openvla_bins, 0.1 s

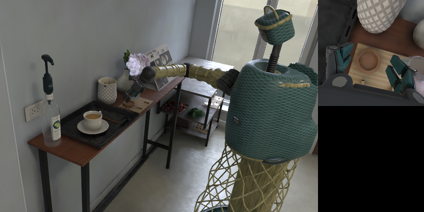R -194 -61 1865, -57 60 56, 42 -37 83, 93. Base. Camera 1878, 10 -89 -45

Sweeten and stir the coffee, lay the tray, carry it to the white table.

125 132 132 128 128 128 211 128 128 128
